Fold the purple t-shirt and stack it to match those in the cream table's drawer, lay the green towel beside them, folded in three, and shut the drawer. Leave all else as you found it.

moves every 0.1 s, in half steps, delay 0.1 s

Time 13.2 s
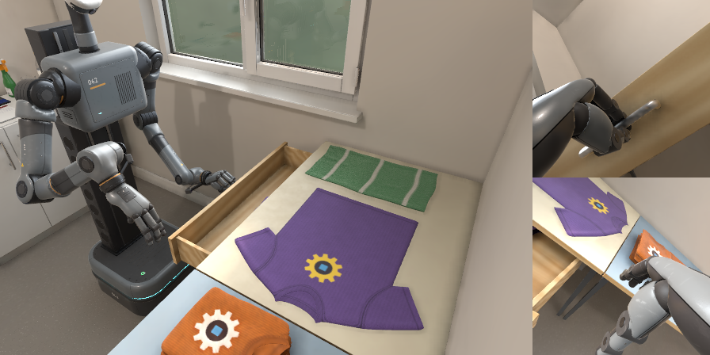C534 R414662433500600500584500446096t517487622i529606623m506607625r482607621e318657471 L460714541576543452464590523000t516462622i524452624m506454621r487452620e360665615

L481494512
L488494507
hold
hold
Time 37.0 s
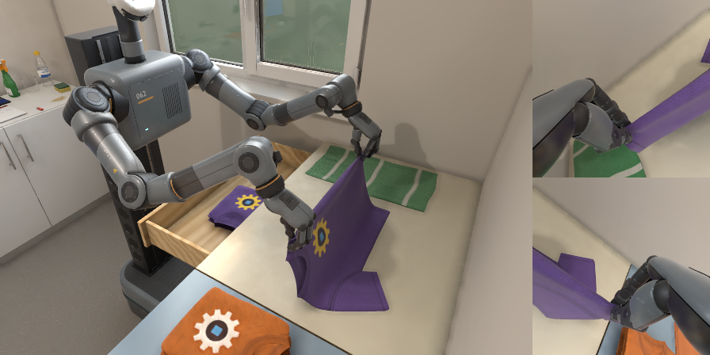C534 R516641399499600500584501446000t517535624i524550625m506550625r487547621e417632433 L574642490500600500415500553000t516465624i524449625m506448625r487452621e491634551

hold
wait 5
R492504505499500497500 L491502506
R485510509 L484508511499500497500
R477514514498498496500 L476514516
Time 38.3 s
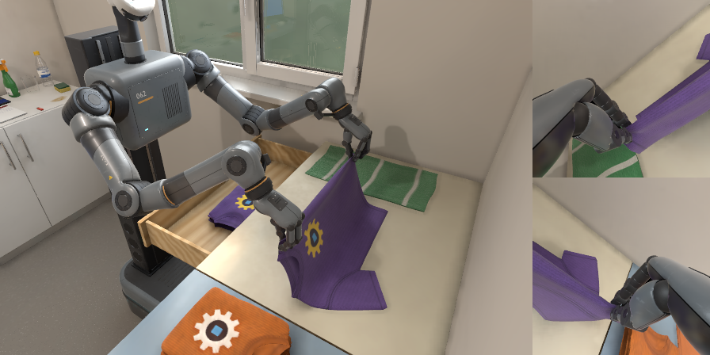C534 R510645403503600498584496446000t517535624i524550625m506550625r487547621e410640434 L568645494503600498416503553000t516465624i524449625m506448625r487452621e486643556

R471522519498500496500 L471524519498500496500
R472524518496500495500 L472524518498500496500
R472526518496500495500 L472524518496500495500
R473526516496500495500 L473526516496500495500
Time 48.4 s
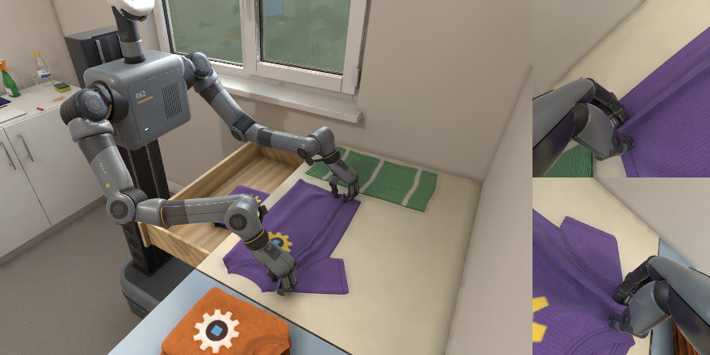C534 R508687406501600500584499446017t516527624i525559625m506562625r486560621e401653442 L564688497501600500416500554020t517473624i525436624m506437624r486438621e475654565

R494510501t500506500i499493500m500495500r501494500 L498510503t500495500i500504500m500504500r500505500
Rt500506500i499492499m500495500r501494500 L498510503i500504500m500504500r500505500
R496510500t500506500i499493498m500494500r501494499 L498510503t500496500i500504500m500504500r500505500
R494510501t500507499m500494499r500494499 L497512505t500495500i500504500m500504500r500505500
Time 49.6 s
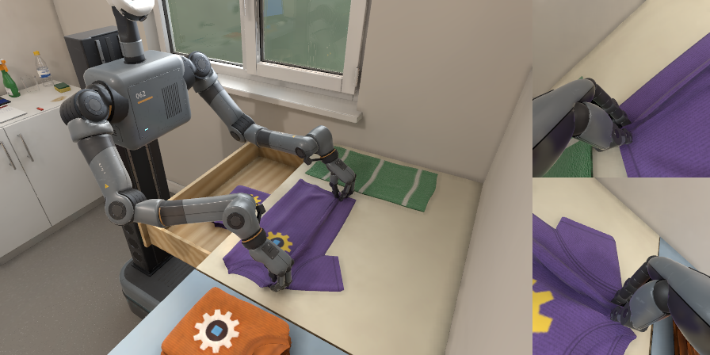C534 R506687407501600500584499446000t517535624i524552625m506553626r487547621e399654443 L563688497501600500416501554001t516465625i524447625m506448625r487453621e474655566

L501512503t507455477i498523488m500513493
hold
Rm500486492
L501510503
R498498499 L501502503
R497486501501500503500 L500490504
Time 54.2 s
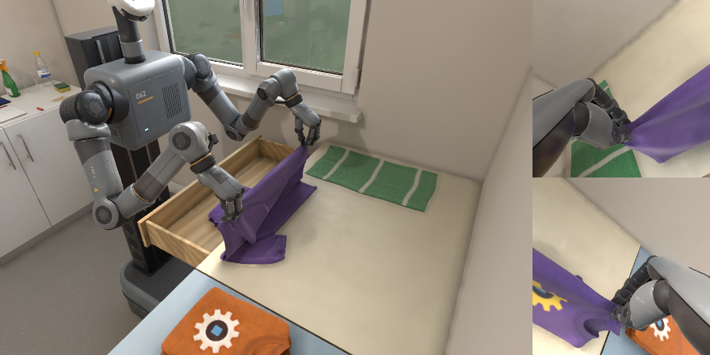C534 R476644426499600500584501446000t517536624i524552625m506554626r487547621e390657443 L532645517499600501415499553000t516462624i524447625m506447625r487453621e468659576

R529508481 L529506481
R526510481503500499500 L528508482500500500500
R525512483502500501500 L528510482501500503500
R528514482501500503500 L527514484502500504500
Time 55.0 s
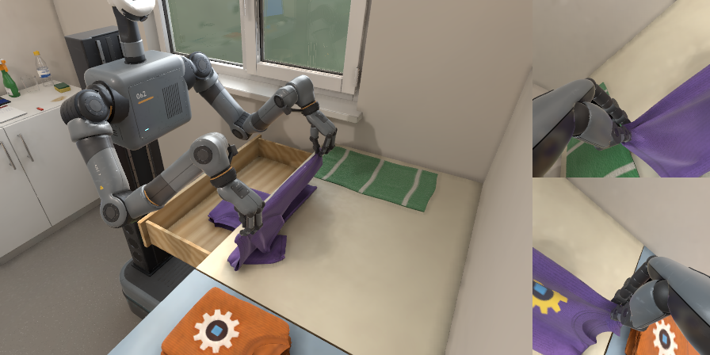C534 R488649419496600503584505447000t517536624i524552625m506554626r487547621e397653440 L544650510496600502416495553000t516462624i524447625m506447625r487453621e475655570

R524520484502500504500 L524520484502500504500
R522522483504500505500 L524522484502500504500
R521524485504500505500 L524522484502500504500
R521524485502500504500 L521524485504500505500
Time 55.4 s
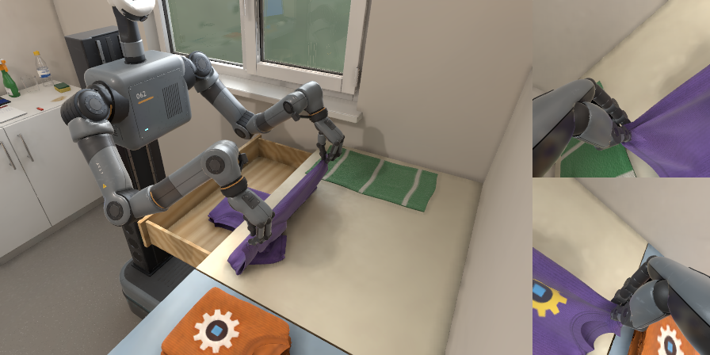C534 R493654416492600505584509447000t517536624i524552625m506554626r487547621e401651439 L550654506492600504416491553000t516462624i524447625m506447625r487453621e478652568

R520524487502500504500 L520524487504500505500
R520526487504500505500 L520526487504500505500
R520526487504500505500 L520526487504500505500
R519528488504500505500 L519528488504500505500
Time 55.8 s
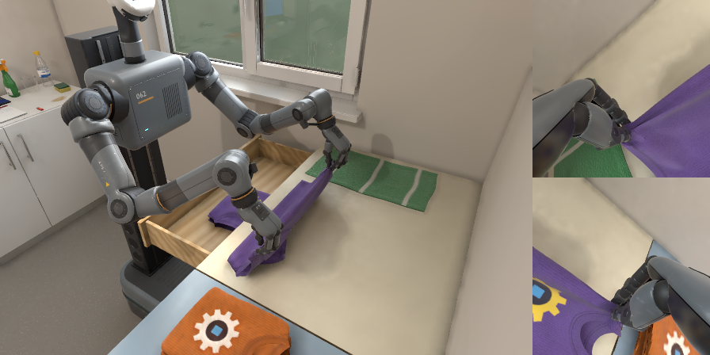C534 R498659413488599508584514447000t517536624i524552625m506554626r487547621e404649439 L554660503488599508416486553000t516462624i524447625m506447625r487453621e480650565

R518528490504500505500 L519528488502500504500
R516530489503500507500 L516528489504500505500
R516530489503500507500 L516530489503500507500
R516530489504500505500 L516530489503500507500
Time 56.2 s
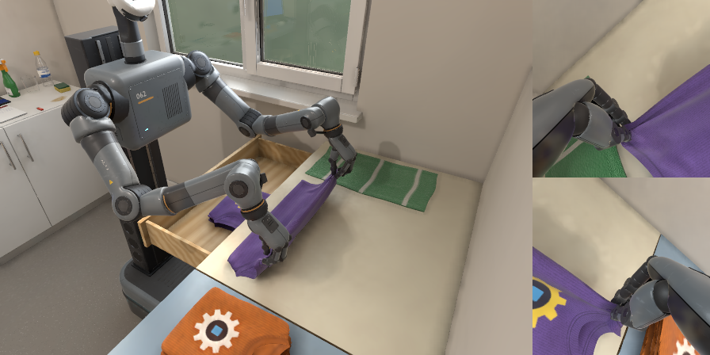C534 R502666410483598511583520448000t517536624i524552625m506554626r487547621e408646439 L558666501484598511417481552000t516462624i524447625m506447625r487453621e483647562

R515530488506500506500 L515532491505500508500
R514530490505500508500 L515530491506500506500
R513532491505500508500 L514532490504500505500
R512534493503500507500 L512532493503500507500
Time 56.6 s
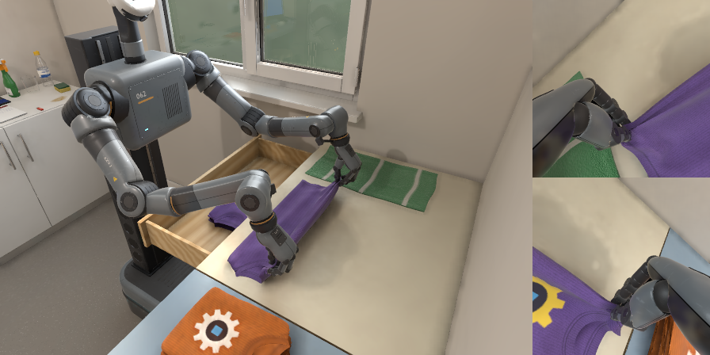C534 R505672408478597514582526448000t517536624i524552625m506554625r487547621e412643439 L562673499478597514418474552000t516462624i524447625m506447625r487453621e485644558

R510532495504500505500 L512532493505500508500
R510532495504500505500 L510532495506500506500
R509530494504500505500 L509530494504500505500
R505526496504500505500 L508526495502500504500
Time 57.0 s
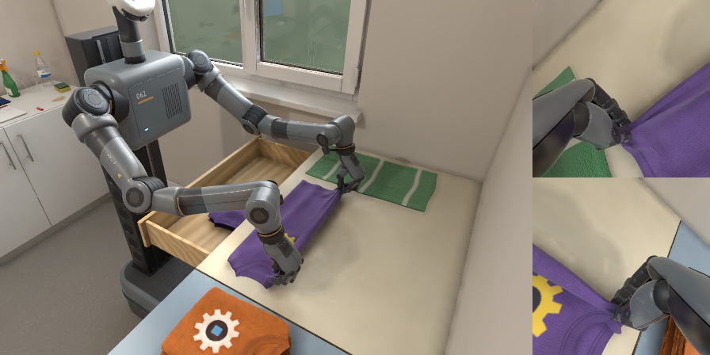C534 R508680407473595517580532449000t517536624i524552625m506554625r487547621e416640439 L564680497473595517420468551000t516462624i524447625m506447625r487453621e487641554

R504520498502500504500 L504520498
R503514499501500503500 L503512499502500501500
R501506498 L502506501
hold
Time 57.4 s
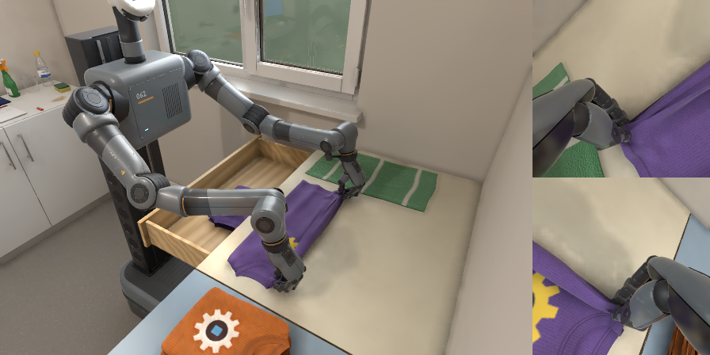C534 R508684406470593519579536450000t517536624i524552625m506554625r487547621e419637440 L565685496471594519421465550000t516462624i524447625m506447625r487453621e488639552

hold
hold
hold
hold
R500500500
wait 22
R500498500502500504500 L498500499502498504500
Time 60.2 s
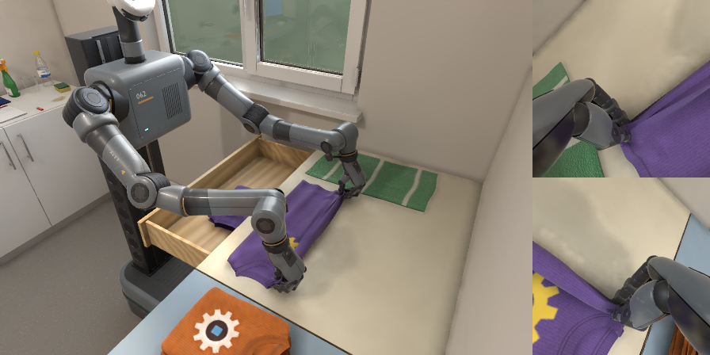C534 R509685406470594519579535450000t517536624i524552625m506554625r487547621e419637440 L565685496471594519421465550000t516462624i524447625m506447625r487453621e488639551

R499498502505500508500t504531486i499483492m500493495r500506501 L499498497505498508500t505469485i499516492m500507495r499494501
R500498500506500509500t501506496i500505499m500507498r498518502 L499498497505500510500t502494496i501494500m500492499r499487501
R501500498506500509500t500486500i502518500m500514500r498522502 L499498497505500510500t501515499i502483500m500481500r498478501
R501498498506500509500t500481500i502519500m500518500r498520499 L501498498506500509500t501521499i502480499m500483499r498480499
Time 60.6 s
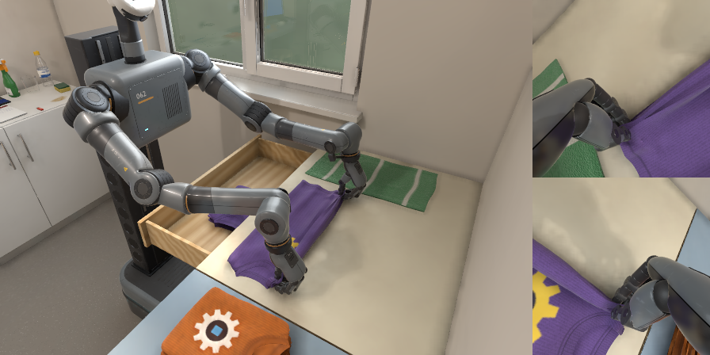C534 R508684406465591522577541451003t517538623i524555625m506558624r486558622e422634440 L565685496465591521423459548001t516460623i524443625m506442625r487444622e490635549

R502496501505500508500t500479501i502520499m500515500 L500498500506500509500t500523501i502482499m500485500
R502496501503500507500t500491500i501509499m500508500 L500496500505500508500t500511500i501492499m500494499r499493499
R501498498504500505500t500498500i500502499m500502500 L503496499t500502500i500499500m500498500
L503498499502500501500m500501500
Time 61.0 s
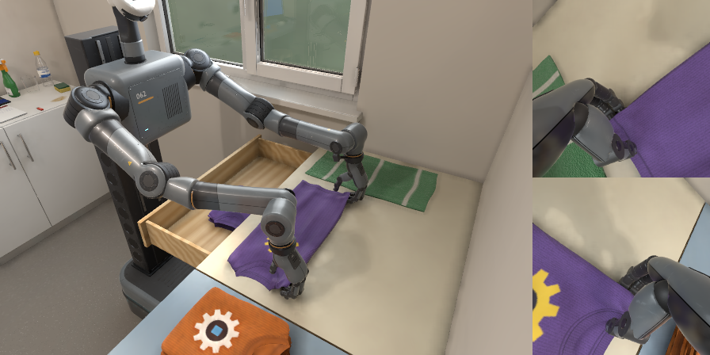C534 R508684406460588525574547453040t517518623i526575624m506574625r485573621e427629441 L565684496459588525425452547041t517482623i526424624m506425624r485427621e492630544

R503498499500500500500t500501500 L501500498
R503500499t500501500 L502500497
R504500498498500499500 L504498498498500499500
hold
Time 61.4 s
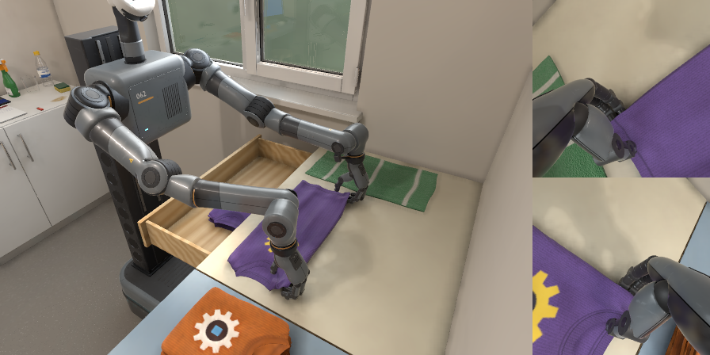C534 R509684405460588526574548453038t517519623i526574624m506574625r485574621e428627441 L566684496459588525426452546038t517480623i526426625m506426624r485426621e492628543

hold
hold
hold
R504498498495500492500t500494500i501506500m500506500r499506500 L505498496495502492500t500506500i501494500m500494500r499493500
R508498495491500485500t500492500i501508500m500508500r499509500 L512498493491502485500t500508500i501492500m500492500r499491500
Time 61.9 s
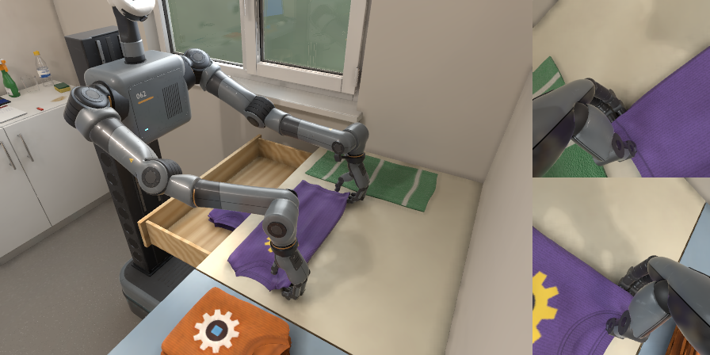C534 R509684405460588525574547453038t517520624i526574624m506574625r485574621e428627441 L566684496459588525425452547038t517480623i526426625m506426624r485426621e492628543

R510498492488500481500 L514498492488500481500
R512498489487500480500 L515498491488500478500r500497500
R515498488485500479500r500501500 L515498488486500477500
R515498491485500479500 L514498490485500479500
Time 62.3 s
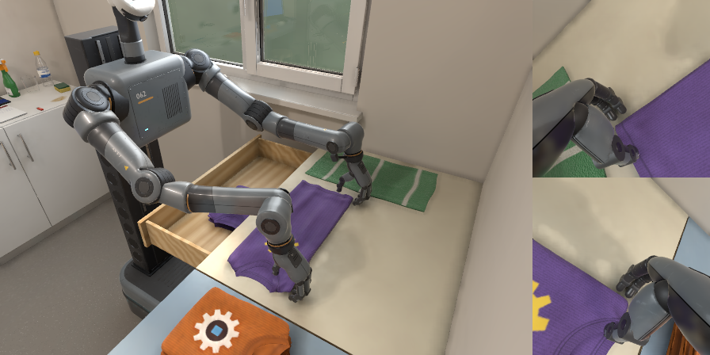C534 R512683403472594518580533450053t517512624i527581624m506582625r484582621e422634440 L569684494472594518420467550053t517488623i527418624m506419624r484418621e490634548

R513492491487500480500 L513494491487500480500
R512486493488500481500 L512486493487500483500
R508476495489502484500 L508476495489500484500
R501470498491500487500e476512489 L501470498491502487500
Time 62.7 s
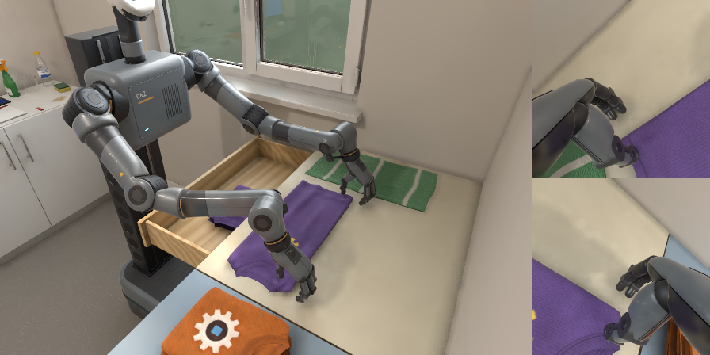C534 R516682401487599508584515447053t517512623i527582624m506582625r484582621e417640440 L573682491487599508416485553054t517488623i527418624m506418624r484418621e487640553

R494472501495494490500e477510488 L494468501492508490500
R491476504497488493500 L487470501495514492500
R488474507497484493500 L480466502495520492500
R487468509495480492500 L474462500494526494500
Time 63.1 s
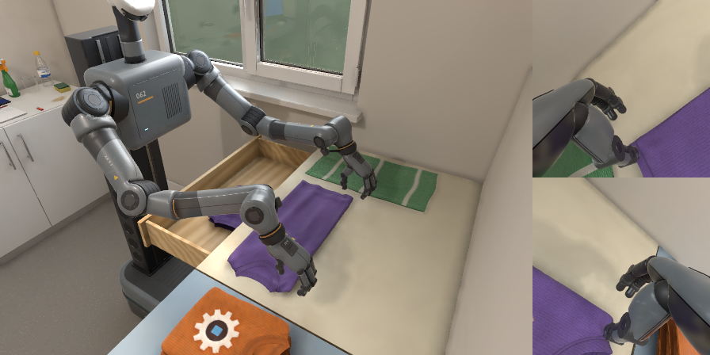C534 R515676401495600503587506450053t517512623i527582624m506582625r484582621e412642438 L572676491496600503419495558054t517488623i527418624m506418624r484418621e485644557

R486470510497476493500 L468468501495528497500
R486474510499476494500 L465476499497530498500
R489486510499476497500 L462488497498530499500
R492494509500474500500 L458494495500530500500
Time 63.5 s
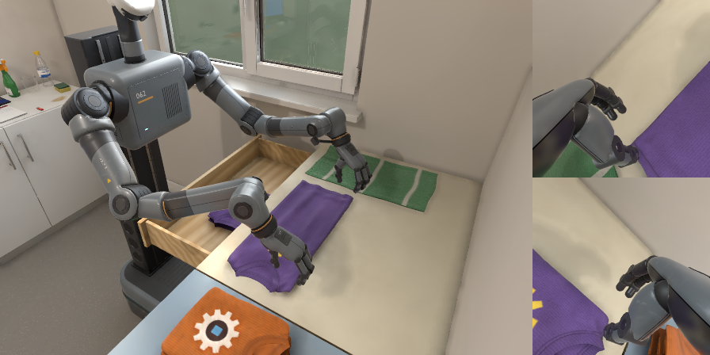C534 R513670403500600500594500465053t517512623i527582624m506582625r484582621e407644436 L566669491500600500432500574054t517488623i527418624m506418624r484418621e484646562

R493498507500474500500 L458498495500530500500
R492498509500476500500 L459498493499532502500
R494500510500476500500 L458498495501530503500
R494500510501476498500 L458496495502530501500
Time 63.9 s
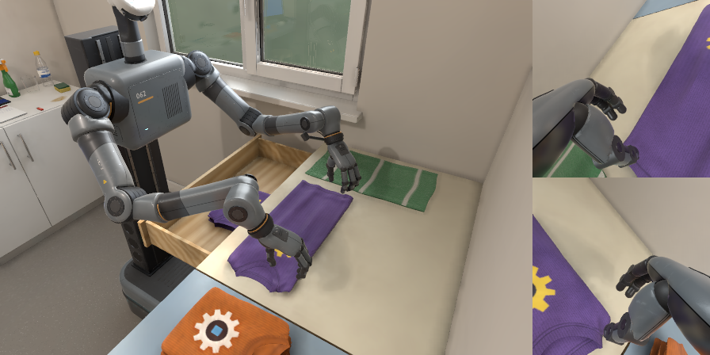C534 R511669405500600499599500484053t517512623i527582624m506582625r484582621e404644434 L557668489501600500451501587054t517488623i527418624m506418624r484418621e482648566

R495498508501474498500 L458496495500530500500
R492500509500474500500 L458496495499530502500
R492498509500476500500 L458498495499530502500
R492500509502476501500 L458498495500530500500
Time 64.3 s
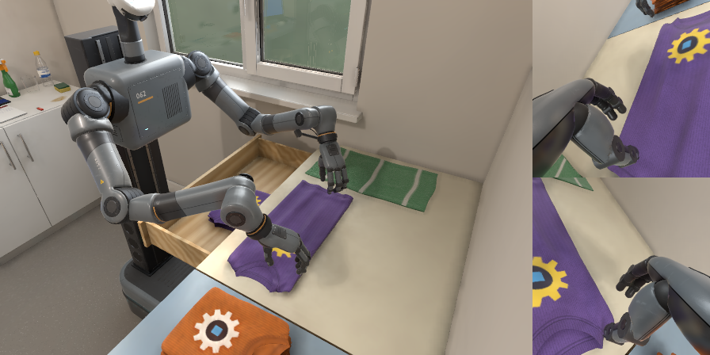C534 R510669407501600499600499503053t517512623i527582624m506582625r484582621e403643432 L547668488501600500472500596054t517488623i527418624m506418624r484418621e481649568

R495500508502476501500 L458496495502530501500
R495500508500476500500 L458496495501530503500
R494498510500476500500 L458498492499532502500
R492498509500474500500 L456500491500532500500
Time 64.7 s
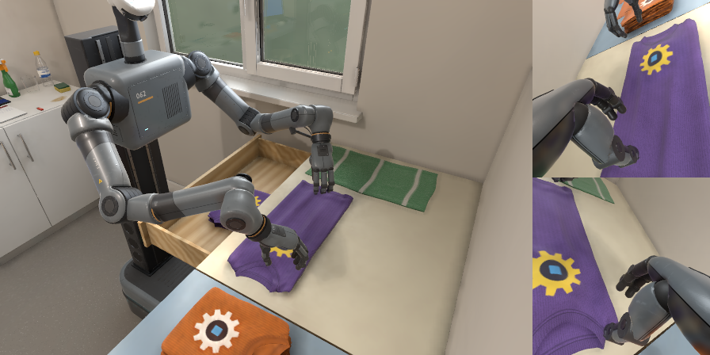C534 R508669409500600500598500522053t517512623i527582624m506582625r484582621e403642430 L538667487501600500495500600054t517488623i527418624m506418624r484418621e481650569

R493498507500474500500 L454500487500530500500
R493500507500476500500 L452502482502530501500
R494500510500476500500 L453506477502530501500
R494500510500474500500 L452506474499530502500
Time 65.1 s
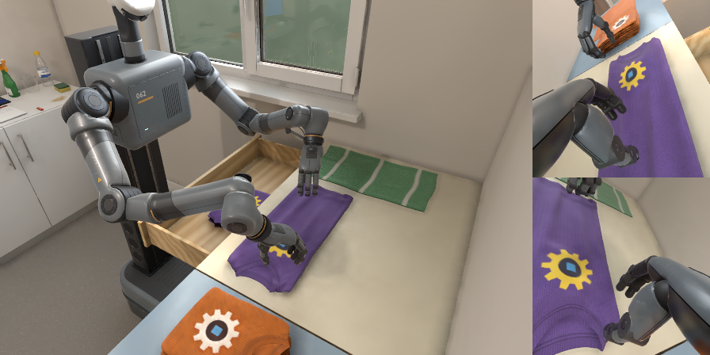C534 R506669411500600499592500540053t517512623i527582624m506582625r484582621e404640429 L528667484501600500519500598054t517488623i527418624m506418624r484418621e481650569

R494500510500474500500 L451504473499530502500
R494498510502476501500 L452504474500530500500
R493498507502478501500 L457504478500526500500
R494500506500482500500 L462504481502522501500
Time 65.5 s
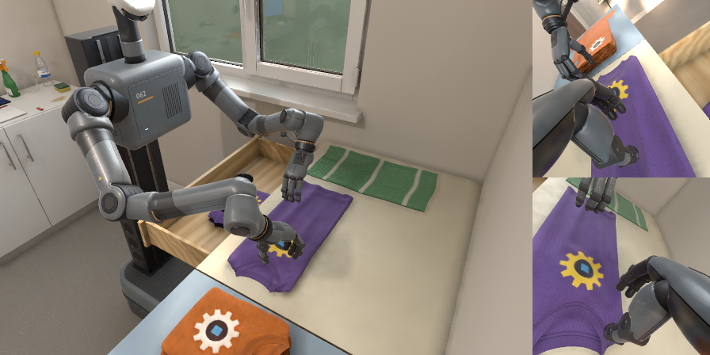C534 R505669413500600500582500557053t517512623i527582624m506582625r484582621e405638428 L518668478501600500541500591054t517488623i527418624m506418624r484418621e481649566

R496500507500486500500 L472504485502518501500
R497500505500490500500 L480502490499512502500
L489500495499506502500
L497500498500502500500
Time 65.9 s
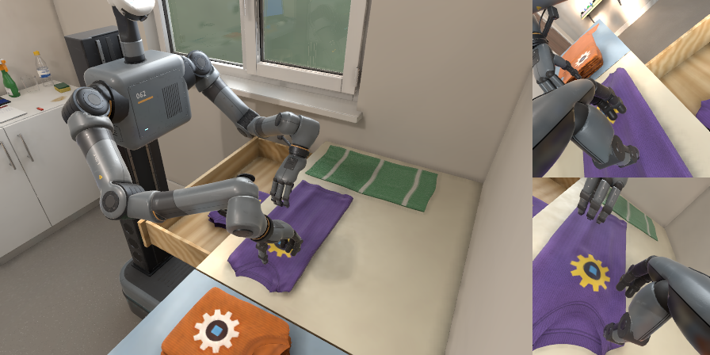C534 R504669415500600500575500566053t517512623i527582624m506582625r484582621e406636428 L511669475500600500553500585054t517488623i527418624m506418624r484418621e481649563

L500500500
hold
L500500500
R502500501 L498500499 B500500502
R502500504500498500500 L498500496500502500500 B500500504
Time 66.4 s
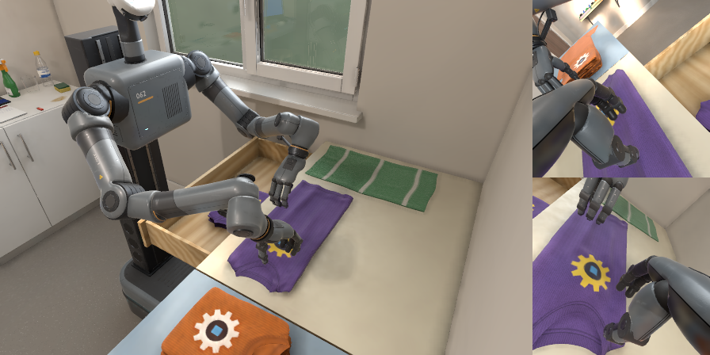C534 R504669415500600500575500566053t517512623i527582624m506582625r484582621e407636428 L511669474500600500554500584054t517488623i527418624m506418624r484418621e481649563

R507500507 L497500493 B500500507
R511498509500498500500 L497500493 B500500510
R511498512500498500500 L496500491500502500500 B500500513
R510500514500498500500 L494498487500504500500 B500500516
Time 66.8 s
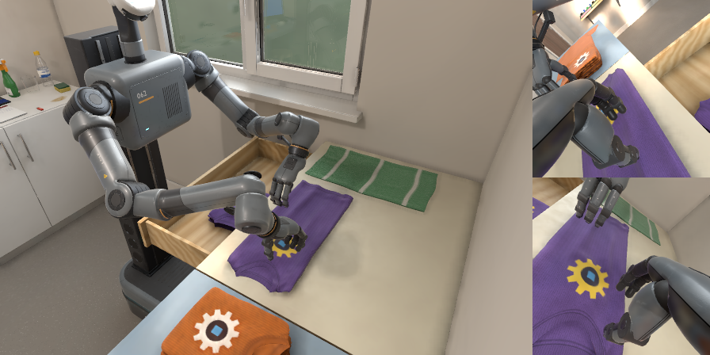C534 R508669419500600500573500569053t517512623i527582624m506582625r484582621e410636429 L512669476500600500553500585054t517488623i527418624m506418624r484418621e481649563

R510500511500498500500 L490498482500504500500 B500500517
R507500507500498500500 L486500477500504500500 B500500519
R506500506500498500500 L485500471500506500500 B500500520
R505500508 L484500469498508499500 B500500521
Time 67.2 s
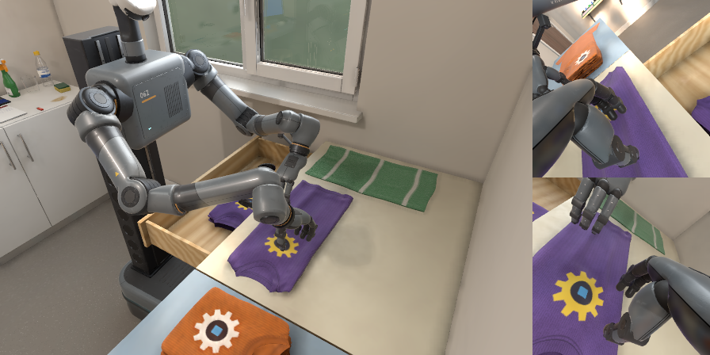C534 R516669428500600500568500574053t517512623i527582624m506582625r484582621e417635431 L512669478500600500551500586054t517488623i527418624m506418624r484418621e480648565

R503498507500498500500 L485500467498508499500 B500500522
R504498505 L482500465500508500500 B500500523
R502500504 L483498463500508500500 B500500523
L481498462500508500500 B500500523
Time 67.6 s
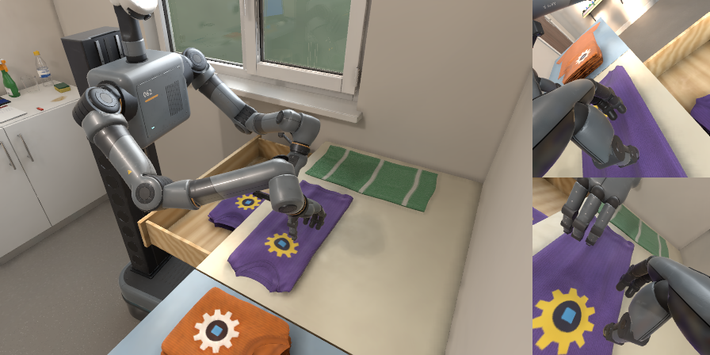C534 R524669438500600500562500579053t517512623i527582624m506582625r484582621e425635434 L513669479500600500551500586054t517488623i527418624m506418624r484418621e478646566

R500500500 L481500462500508500500 B500500522
L481500462500510500500 B500500522
R499500497 L481498462500510500500 B500500520
R496500495 L482500465498508499500 B500500519
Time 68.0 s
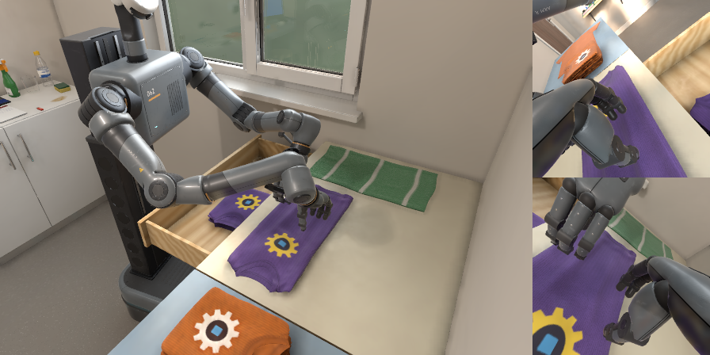C534 R530669448500600500556500583053t517512623i527582624m506582625r484582621e432635437 L513669479500600501551499586054t517488623i527418624m506418624r484418621e477644566

R495500492500502500500 L484500466498508499500 B500500517
R495498492 L484500469500506500500 B500500515
R494498491 L486498470500506500500 B500500512
R492500490500502500500 L487500475500506500500 B500500510
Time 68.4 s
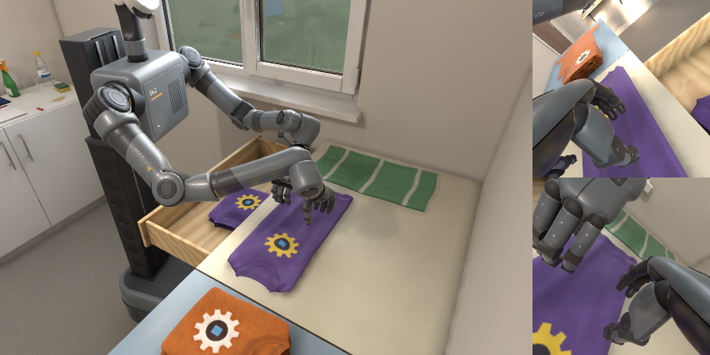C534 R534669453500600500553500585053t517512623i527582624m506582625r484582621e436635439 L513669478500600500551500586054t517488623i527418624m506418624r484418621e476641565

R493500488 L488498478500506500500 B500500507
R493500488500502500500 L492500483 B500500504
R493500488500502500500 L494500487500502500500
R493500488500504500500 L495498490
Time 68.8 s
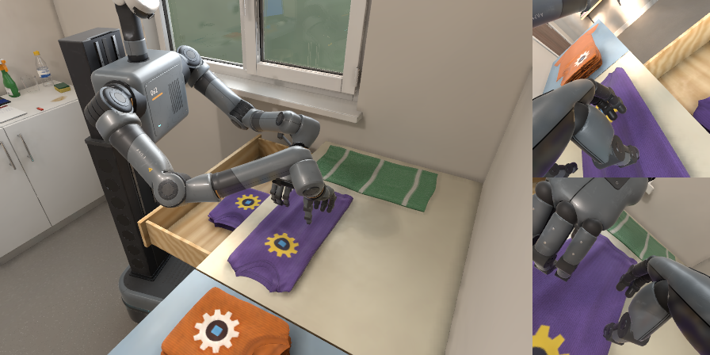C534 R534669454500600500552500585053t517512623i527582624m506582625r484582621e437636439 L512669476500600500552499585054t517488623i527418624m506418624r484418621e476640563

R495500490 L495498492498502499500
R497500493 L496500495
hold
hold
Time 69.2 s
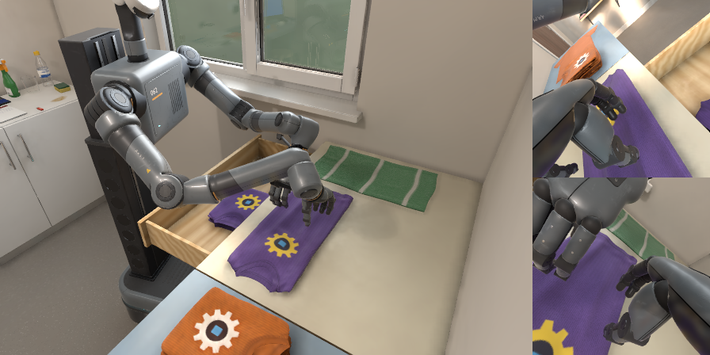C534 R533669452500600500554500584053t517512623i527582624m506582625r484582621e436636438 L511669474501600500554500584054t517488623i527418624m506418624r484418621e475639562

hold
R503508499 L496508495
R507518500 L492518490e502498504
R509528501 L487530487e507496507
R512536500 L488536485e507494507
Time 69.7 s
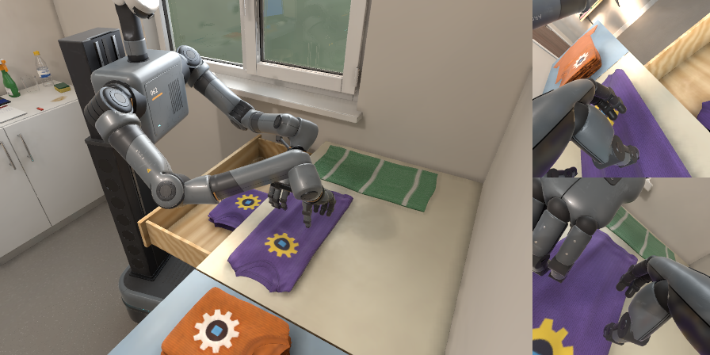C534 R533671452500600500554500584053t517512623i527582624m506582625r484582621e436636438 L510671473501600500554500584054t517488623i527418624m506418624r484418621e475639562

R512540500 L487540487e507494507
R507540500 L490540489501498503500e507492507
R502536501 L494538494e510492506
R500530500 L497532498500500500500e509492508
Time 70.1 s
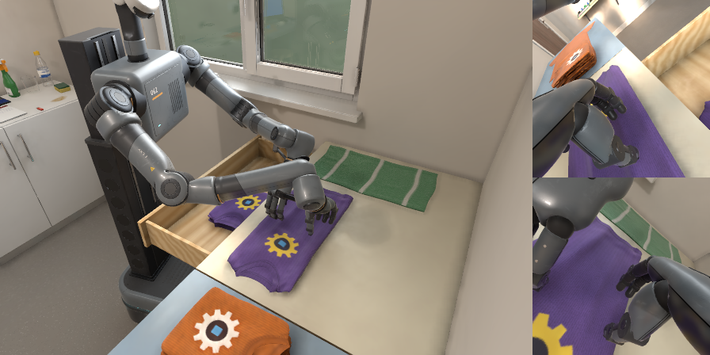C534 R536679452500600500554500584053t517512623i527582624m506582625r484582621e438636441 L507680470500600500553500585054t517488623i527418624m506418624r484418621e477638564

R502522501500498500500 L499524502e508494510
R501516503 L502518501e506494506
R499508502500500500500 Le502496504
L500502500
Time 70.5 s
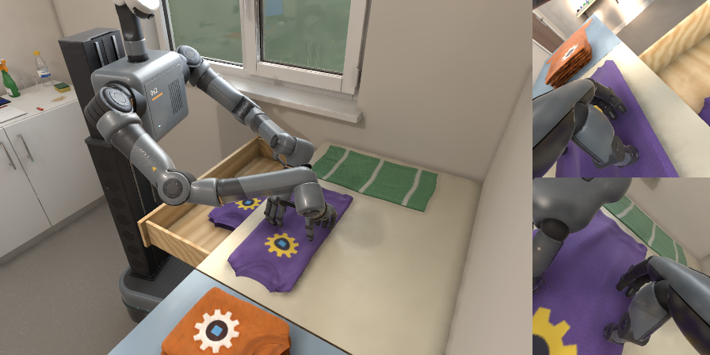C534 R536685452500600500553500585053t517512623i527582624m506582625r484582621e439637442 L507685470500600501553500585054t517488623i527418624m506418624r484418621e479636565

hold
hold
R500500500
R500504500 L500502500
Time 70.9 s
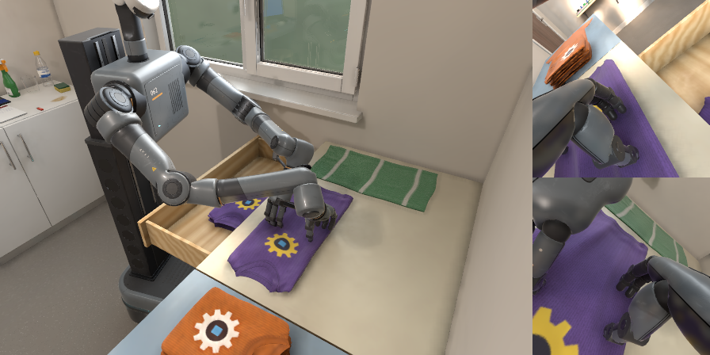C534 R536685452500600500553500585053t517512623i527582624m506582625r484582621e438637442 L507686470500600500553500585054t517488623i527418624m506418624r484418621e479636565

R500506500 L500506500
R500506500 L500508500
R500506500 L500508500
R500508500 L500508500
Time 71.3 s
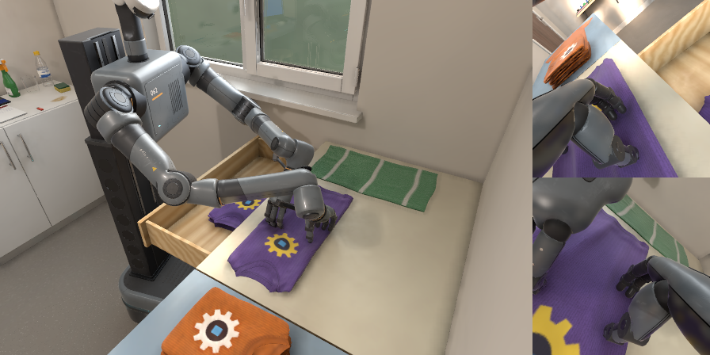C534 R536686452500600500553500585054t517512623i527582624m506582625r484582621e438637442 L507687470500600500553500585054t517488623i527418624m506418624r484418621e479636565

R500508500 L500508500
R500508500 L500508500
R500510500 L500508500m500499501
hold
Ri500501501 L500508500t500500501
